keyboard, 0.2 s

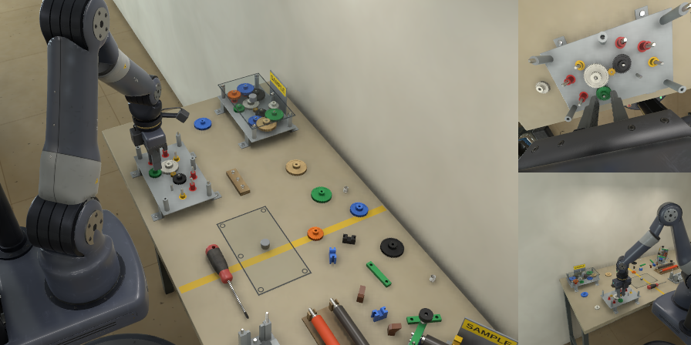R -270 1007 1079, 0 100 -1, 45 0 -89, 24. Base. Camera 1907, 0 70 72, 100 1 0

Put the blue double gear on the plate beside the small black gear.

> d32 r20 s6 z6
